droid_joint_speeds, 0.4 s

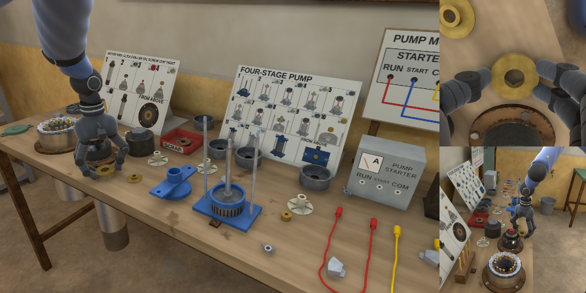R joints 125 10 -122 112 -55 23 24, 653 62 25, 0 -1 -100, -97 25 0, 48, tips 0 -35 176, 15 35 178, -15 35 178. Torso joints 479. Camera 407 -684 486, 62 63 -48, 72 -69 2

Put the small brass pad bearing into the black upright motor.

[0.16, 0.04, 0.10, -0.04, -0.09, 0.22, 0.19, 0.78, 0.000, 0.000, 0.000, 0.000, 0.000, 0.000, 0.000, 0.000, 0.000, -0.001]
